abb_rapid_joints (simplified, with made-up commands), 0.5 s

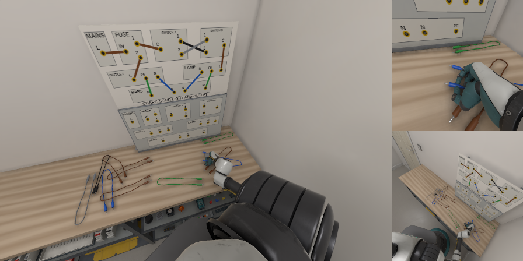R joints -21 31 89 -9 -29 99, 373 -451 -2, 47 27 -84, 50 -87 0, 0, tips 18 35 106, 20 56 109, 7 44 68, -10 40 61, -21 40 55. Torso joints 462. Base. Head -43 43. Camera 49 -62 750, 54 -50 -68, -68 -73 0
MoveAbsJ [-21.2,30.6,89.0,-8.6,-28.6,99.1], v10, fine, tool0;
g_MoveTo 0.0;
Set_thumb [17.9,35.0,106.3];
Set_index [20.4,55.9,108.8];
Set_middle [6.6,43.9,68.3];
Set_ring [-9.6,40.1,60.7];
Set_little [-20.8,40.0,55.0];
Set_torso [462.2];
Set_base [0.0,0.0,0.0];
Set_head [-43.2,42.9];

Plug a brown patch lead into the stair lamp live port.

MoveAbsJ [-22.4,32.1,91.8,-7.8,-30.4,99.9], v30, fine, tool0;
Set_thumb [18.9,45.0,101.2];
Set_index [20.8,45.3,102.0];
Set_middle [6.6,43.9,63.8];
Set_ring [-9.6,41.1,57.1];
Set_little [-21.1,40.9,51.5];
Set_base [0.1,0.1,0.0];
Set_head [-43.3,42.9];
